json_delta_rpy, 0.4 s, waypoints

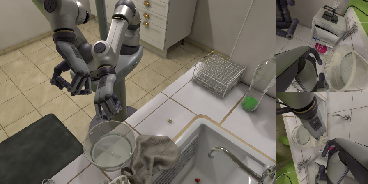R 331 -555 1146, -9 -70 -71, 96 12 -24, 7, tips 17 30 113, 25 72 114, 5 36 99, -11 31 88. L 447 -470 1021, 64 -13 -76, -29 88 -39, 6, tips 17 -31 113, 25 -71 114, 5 -36 99, -11 -30 88. Camera 751 -775 1583, -40 58 -71, 82 57 0

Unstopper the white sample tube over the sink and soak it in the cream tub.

{"right": {"position": {"x": -0.1, "y": 0.1, "z": 0.2}, "grip": 0.06, "thumb": {"thumb_x": -0.3, "thumb_y": -0.2, "thumb_z": -0.2}, "index": {"index_x": 0.3, "index_y": 0.1, "index_z": -0.1}, "ring": {"ring_x": 0.0, "ring_y": -0.2, "ring_z": -0.5}}, "left": {"position": {"x": -20.6, "y": 61.2, "z": 21.9}, "rotation": {"roll": 1.8, "pitch": -2.6, "yaw": 0.2}, "thumb": {"thumb_x": -0.1, "thumb_y": -0.1, "thumb_z": 0.0}, "index": {"index_x": 0.4, "index_y": -0.4, "index_z": 0.0}, "middle": {"middle_x": 0.0, "middle_y": 0.2, "middle_z": -0.7}, "ring": {"ring_x": 0.0, "ring_y": 0.1, "ring_z": -0.7}}}
